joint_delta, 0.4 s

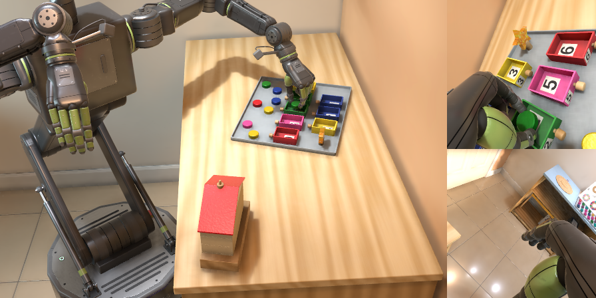R joints 125 38 -88 102 -95 102 -100, 472 -160 360, 0 0 -100, 94 -34 0, 96, tips 15 -12 123, 21 106 124, 4 106 125, -13 107 122, -28 104 102. L joints 95 113 -106 102 93 -42 -13, 317 579 45, 0 1 -100, -100 -2 0, 14, tips 15 -26 124, 16 -65 125, 6 -45 62, -10 -42 56, -22 -42 51. Torso joints 317. Base. Camera 1395 -447 1000, -66 45 -61, 59 81 -4

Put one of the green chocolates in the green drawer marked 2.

R501500500499501501499500 L514493461490500524488499t500501500i500499500m500500500r500500501l501501501 T499 B500500500
